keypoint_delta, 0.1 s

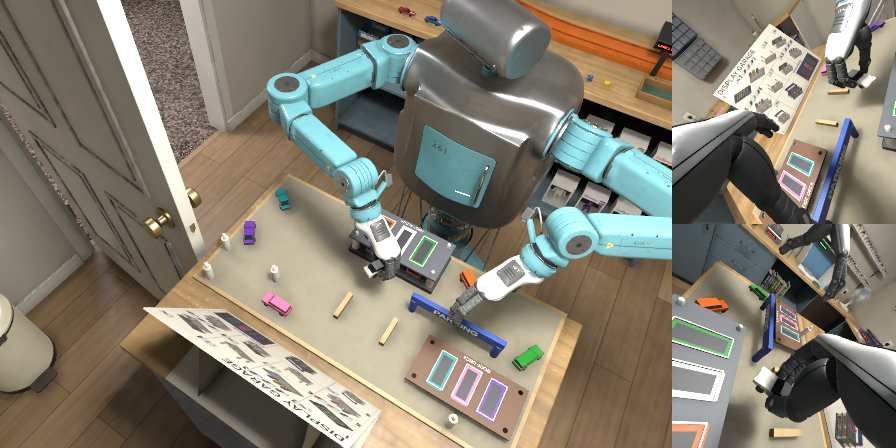R 121 937 575, -1 100 -1, 51 -1 -86, 22, tips 16 27 124, 21 64 125, 4 64 125. L 306 860 443, 0 100 0, 90 0 44, 96, tips 15 25 116, 21 -118 117, 4 -119 118. Base. Camera 1910, 2 81 59, 100 -2 0

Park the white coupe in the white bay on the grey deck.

R529501545505500485500501519t500507499i500495499m500498499 L500500500t500500500i500500500m500500500 B500500500
